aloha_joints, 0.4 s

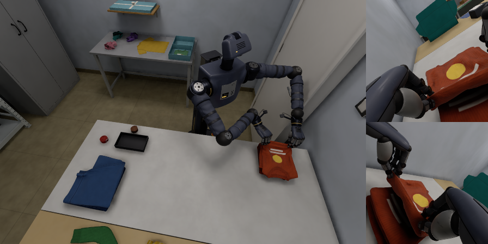R joints 67 1 -99 106 7 -101 104, 471 116 927, 38 7 -92, 92 -1 38, 0, tips 17 37 125, 21 54 127, 2 51 125, -13 47 122, -28 49 109. L joints 85 67 -111 104 91 -7 -6, 567 238 928, 26 -29 -92, -75 54 -38, 2, tips 15 -37 125, 22 -54 127, 2 -53 127, -13 -47 122, -28 -48 109. Torso joints 716. Base. Camera 728 -700 1908, -54 32 -78, 49 87 2
[1.480, 1.172, -1.930, 1.808, 1.594, -0.114, -0.097, 0.02, 0.015, -0.037, 0.125, 0.022, -0.054, 0.127, 0.002, -0.053, 0.127, -0.013, -0.047, 0.122, -0.028, -0.048, 0.109, 1.174, 0.022, -1.723, 1.851, 0.126, -1.757, 1.808, 0.00, 0.017, 0.037, 0.125, 0.021, 0.054, 0.127, 0.002, 0.051, 0.125, -0.013, 0.047, 0.122, -0.028, 0.049, 0.109, 0.716, 0.000, 0.000, 0.000]

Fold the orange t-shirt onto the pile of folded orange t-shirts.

[1.430, 1.198, -1.931, 1.810, 1.632, -0.119, -0.171, 0.00, 0.020, -0.073, 0.107, 0.019, -0.031, 0.116, 0.004, -0.041, 0.121, -0.013, -0.047, 0.121, -0.028, -0.048, 0.109, 1.116, -0.023, -1.744, 1.802, 0.112, -1.756, 1.824, 0.00, 0.020, 0.072, 0.107, 0.019, 0.030, 0.116, 0.005, 0.041, 0.120, -0.013, 0.048, 0.122, -0.028, 0.049, 0.109, 0.716, 0.000, 0.000, 0.000]
